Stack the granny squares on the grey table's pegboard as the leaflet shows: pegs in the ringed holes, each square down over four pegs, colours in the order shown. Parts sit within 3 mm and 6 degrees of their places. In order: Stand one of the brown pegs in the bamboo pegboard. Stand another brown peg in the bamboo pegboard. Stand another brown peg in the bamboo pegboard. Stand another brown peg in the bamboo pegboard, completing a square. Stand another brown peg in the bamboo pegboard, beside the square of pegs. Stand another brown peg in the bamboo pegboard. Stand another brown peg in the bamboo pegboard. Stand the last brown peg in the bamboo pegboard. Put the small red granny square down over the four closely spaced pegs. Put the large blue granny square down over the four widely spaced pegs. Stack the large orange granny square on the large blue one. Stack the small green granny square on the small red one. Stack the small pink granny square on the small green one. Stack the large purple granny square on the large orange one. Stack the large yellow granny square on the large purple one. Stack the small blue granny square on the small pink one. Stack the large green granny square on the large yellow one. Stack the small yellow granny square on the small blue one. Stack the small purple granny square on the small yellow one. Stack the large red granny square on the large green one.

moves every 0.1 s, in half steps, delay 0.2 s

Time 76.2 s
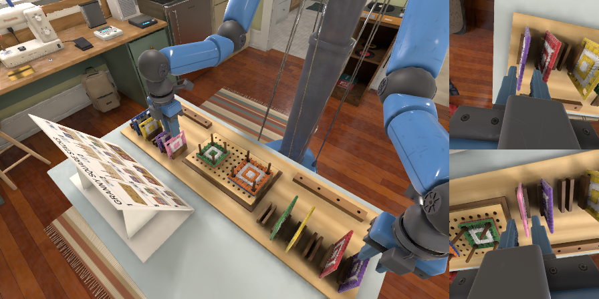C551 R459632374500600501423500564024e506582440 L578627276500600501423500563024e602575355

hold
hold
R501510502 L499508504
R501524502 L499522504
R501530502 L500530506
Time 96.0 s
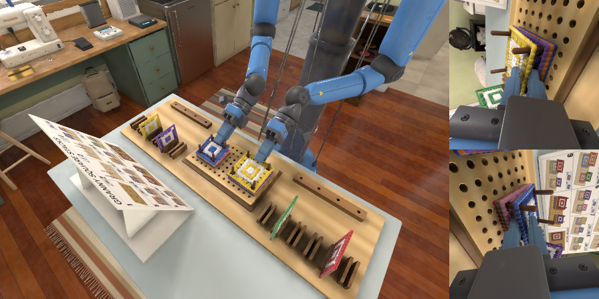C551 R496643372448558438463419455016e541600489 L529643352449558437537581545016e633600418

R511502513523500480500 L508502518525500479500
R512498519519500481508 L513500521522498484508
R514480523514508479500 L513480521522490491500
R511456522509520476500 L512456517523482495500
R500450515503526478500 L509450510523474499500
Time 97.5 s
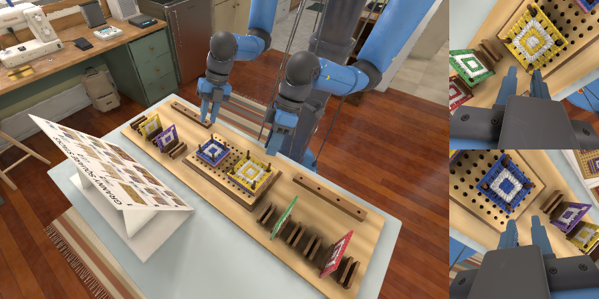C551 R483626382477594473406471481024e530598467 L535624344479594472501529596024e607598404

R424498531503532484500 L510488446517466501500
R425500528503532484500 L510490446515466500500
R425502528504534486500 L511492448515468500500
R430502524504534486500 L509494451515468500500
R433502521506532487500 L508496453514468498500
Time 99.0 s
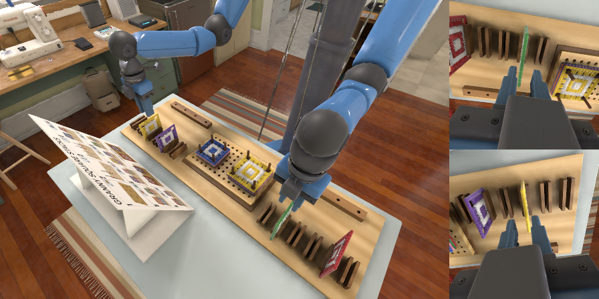C551 R433630396500600499421500562024e495581448 L541624307500600499424500565024e589582372

R501502504
L501500504500500500500
hold
R499504503 L499502503
R499514503 L499512503
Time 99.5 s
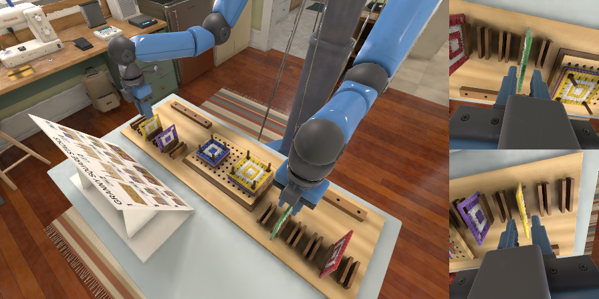C551 R432632396500600500423500563024e494580448 L542627306500600500423500564024e589582371

R501526502 L499524504
R501530502 L499530504
R501528502 L499528504
R499518503 L501518504
hold
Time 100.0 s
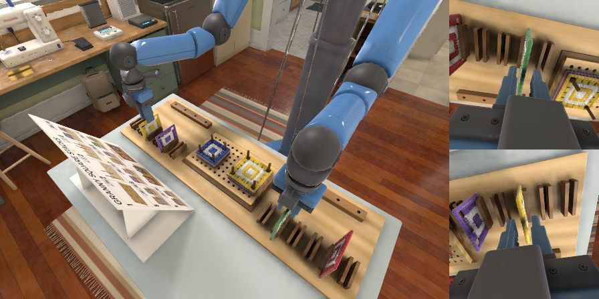C551 R432637396500600500422500563024e494580448 L541632306500600500423500564024e589582372

hold
R501502504500502500476 L499500503498500501476
R501502504
L499500504500500500500
hold
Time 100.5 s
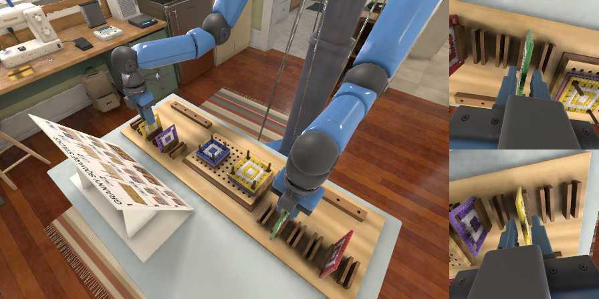C551 R432639396500600500423500564024e494580448 L542634306500600499423500564024e589583372

hold
hold
R499498503 L501496504
R499482503498498501500 L501478504
R501460504496498501500 L501458504499500503500
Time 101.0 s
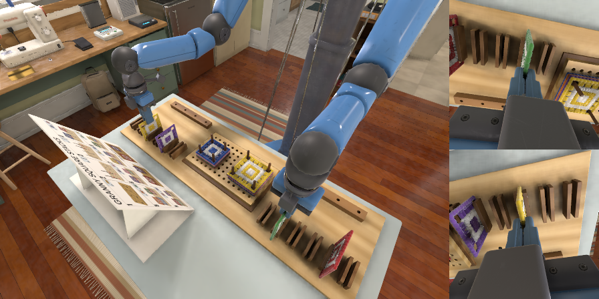C551 R432639396500600500423500564006e494580448 L542634306500600500423500564006e589583372

R505446509490496507500 L502442508490504507500
R506440513482492516500 L509436514479508513500
R509440516478490522500 L512434517472510517500
R510442518474490525500 L512434519471512520500
R510444518474488525500 L511436520471512520500
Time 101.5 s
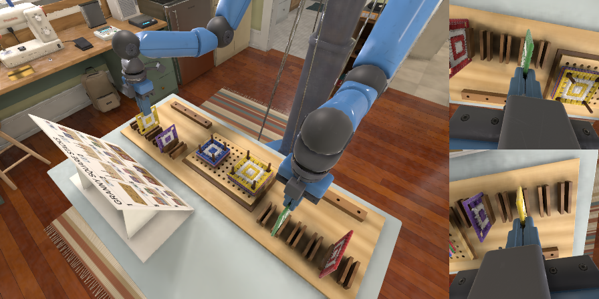C551 R433626397491599490420499560006e500586454 L543620307492599489425501566006e594588378

R509446514474488525500 L508438518473512519500
R513456508478486524500 L504448520471514515500
R521468502481484525500 L501462523470516512500
R532482494486482528500 L494480527469518508500
R540494487491480530500 L489494531468520504500
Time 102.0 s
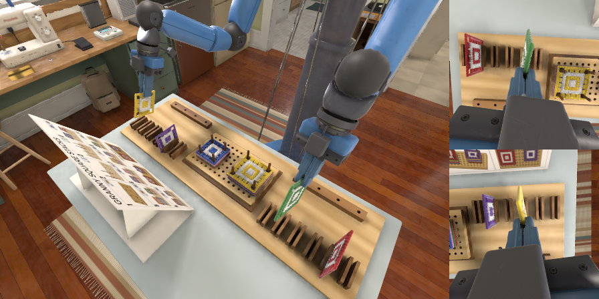C551 R436611399471590467414492551006e513594465 L545604312473590465433509574006e603594390

R546500485491478530500 L488502533469522502500
R546502485491478530500 L488502535469522502500
R543502484493480530500 L488502535469520502500
R545502483493480530500 L486502534469520502500
R546502485493480530500 L486502534469522502500
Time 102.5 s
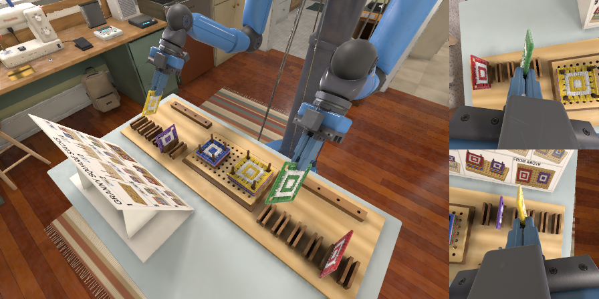C551 R447609395457577453411473537006e527599472 L543602318463577449446527580006e610598402

R546502485493480530500 L486502536469522502500
R549504482493480530500 L487506538469520502500
R551508482493480532500 L485510538468518500500
R550512480496482533500 L483518539467516496500
R552516477498486534500 L482524542467514494500
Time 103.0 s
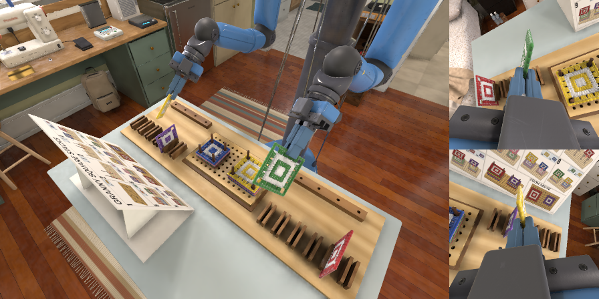C551 R461610389447558439418447522006e543600487 L539603328450558436463553577006e626600417

R553518475501488535500 L482528542466512492500
R555520474501488535500 L482532542466512492500
R555520474500488534500 L480532542466512492500
R555520474500488534500 L480530544466510492500
R555520474501488535500 L480530544466510492500
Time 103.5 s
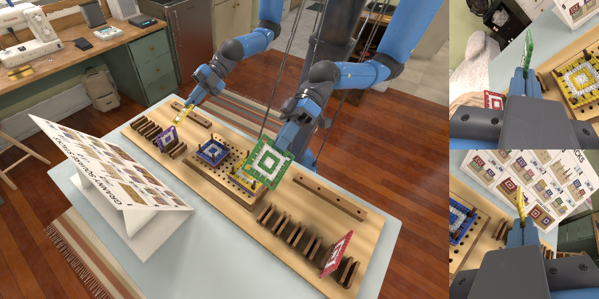C551 R476614382439539431437423512006e546599497 L535610338444539427476577559006e637599422

R555520474501488535500 L482532543466512492500
R552520477501490535500 L484534541465512490500
R544522480501492537500 L484536536465510490500
R531530486503492537500 L488540527465508488500
R519540494505494536500 L493544519465506488500
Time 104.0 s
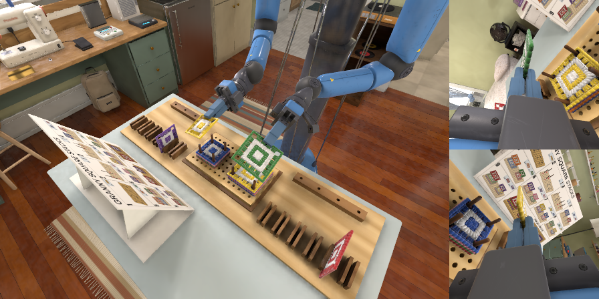C551 R492619374436519425465406506006e542599499 L530618348439519423488594533006e641598420

R511542501505496534500 L496544514467504488500
R507540502504498532500 L497542511469502489500
R505538503503498522500 L498538507479502492500
R503534501502498512500 L498534507490502495500
R499522503 L497520505496500499500
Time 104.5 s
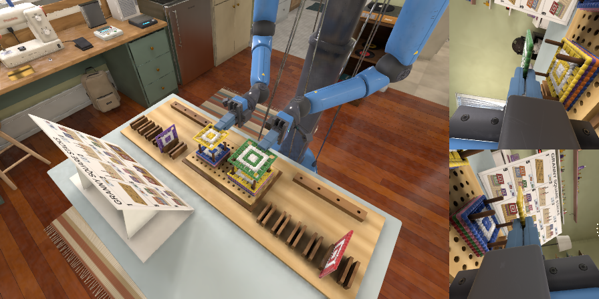C551 R496629372436503423494400501006e541599495 L529628352437503422498600505006e638599418

L499506504
hold
R499502504
L499502504
R499510504 L499508503
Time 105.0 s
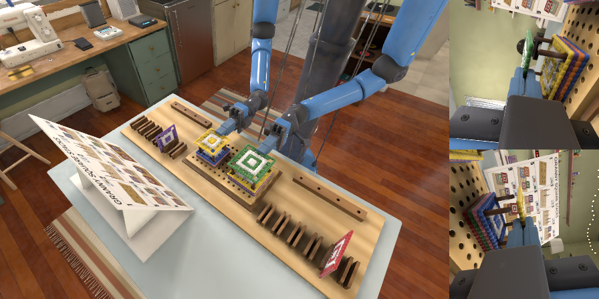C551 R497633372437500422500400500006e540600492 L529633352436500423500600500006e636599417

R497518503 L497516503
R496522501504500499500 L497520503503500497500
R496522501507502496500 L497520503508500493500
R499518503510502491500 L497516503512500490500
R501516502513500488500 L499514504513500489500
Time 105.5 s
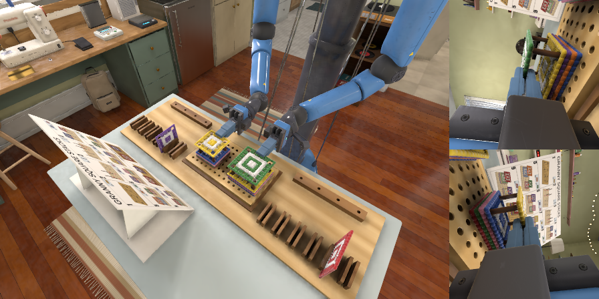C551 R497637372437503423499400498006e540600491 L529637352436502423502600502006e634599417

R499516503513500489500 L499512504512500490500
R499512503510500493500 L497510505510500491500
R501508502506498494500 L497506505506500494500
hold
R497502505500500500500
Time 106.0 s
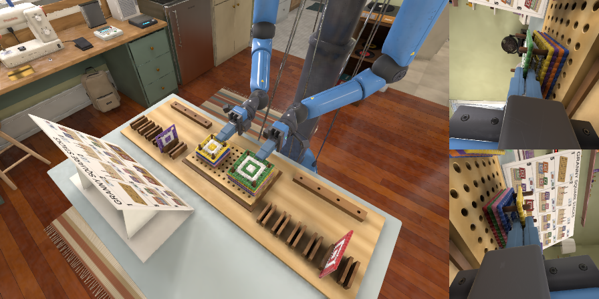C551 R497640372437516424490401487006e540600492 L528640352437516424510599513006e636599418

hold
R499502503500500500510 L499500504500500500510
hold
hold
hold
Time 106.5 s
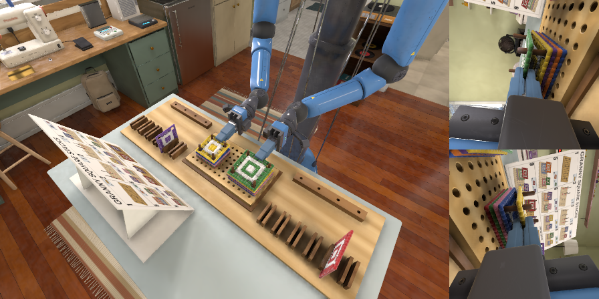C551 R497640372438517424489402486006e540600492 L528640352437517424511598513006e636599418

hold
hold
L499500503
R497502503510502491500 L501502502510498491500
R495504504522502483500 L501504502522498483500
R497504503527500479500 L499502503527500479500
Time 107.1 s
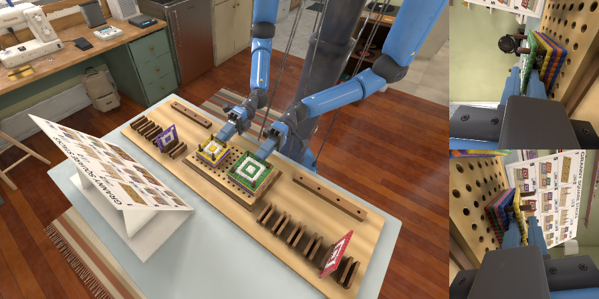C551 R497641372437519424488402485016e540600493 L529640352438519424512598514016e636599418

R499504503528500476500 L497502503528500476500
R501504502528500476500 L497502505528500476500
R501506502528498476500 L497504505528500476500
R501506502528498476500 L498506507528502476500
R501504504530500476500 L501506508528502476500
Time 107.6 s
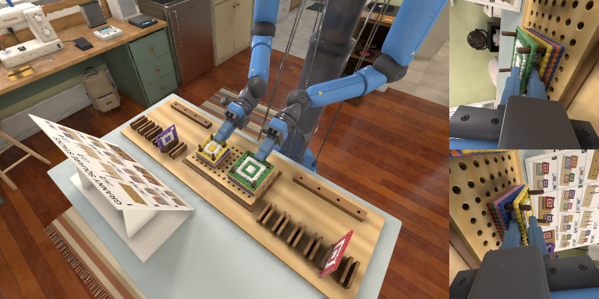C551 R496641372443546432470411464016e541600492 L529640351445547431529589536016e635599418

R504504507530500476500 L503504510528500476500
R506502511528500476500 L504504511528500476500
R509502516525500479500 L507502517525500479500
R512500519519500481508 L511500522522498483508
R513484521512510479500 L513484521522490489500
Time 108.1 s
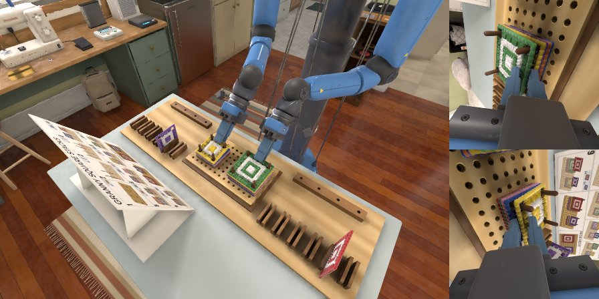C551 R498642373459576450452435441016e539600482 L529641353459576450548565558016e626600416

R511466520509520476500 L514464517524480496500
R504460513505526477500 L513460508523474501500
R494462508500528479500 L510462497520472504500
R487462504496532482500 L506462487518470505500
R484464503496532482500 L507462483516468505500
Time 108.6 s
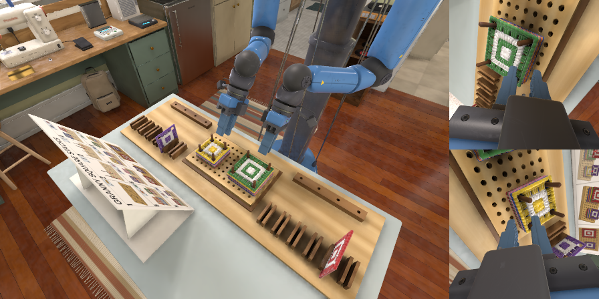C551 R500634377469587463432452445024e538600477 L533634356469587462541548578024e621600413

R478470505498532482500 L514468472516468505500
R467480508499532484500 L522476457516468505500
R456488508501532483500 L531484440516466503500
R447498511503532482500 L539488426516466499500
R443502512503532484500 L542490421516468499500
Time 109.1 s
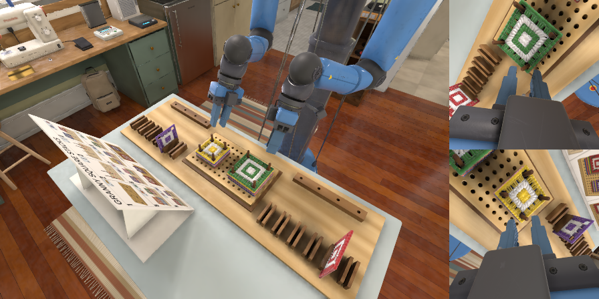C551 R494626378474592470412465470024e534599468 L538625347475591468513535593024e614600408

R443502512503532484500 L541490420515468500500
R445500511501532485500 L541492420515468500500
R445498513501532485500 L542490421515468500500
R445500513503532484500 L543490423516468499500
R447500513504532486500 L541490424516468499500
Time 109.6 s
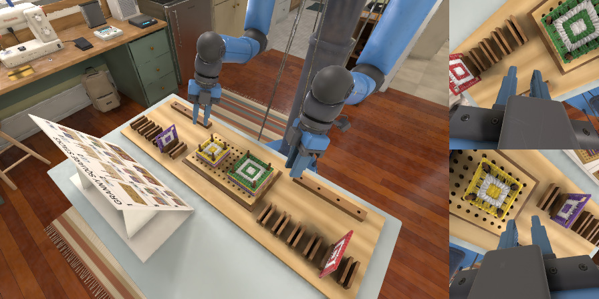C551 R479626380481596479402480498024e526596460 L549623324483596477483520596024e606597395

R448502508504532486500 L538494427514466498500
R450504508506534486500 L535496432511466496500
R451506505506534487500 L530500438511468496500
R455506504507532489500 L526504443511468496500
R459506503507532489500 L525506446511466494500
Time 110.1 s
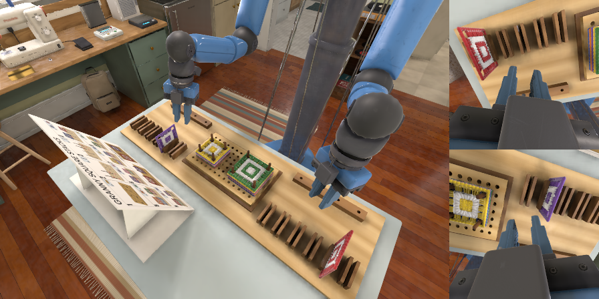C551 R466626381489599487404492526024e517592453 L559621305490599486456508590024e602591381

R459508503507534489500 L525506448510466493500
R461510502507532489500 L524506450511468494500
R463510501508530491500 L523508453511470494500
R472518503504522494500 L516518465507478496500
R484528503503512497500 L509526482503488497500
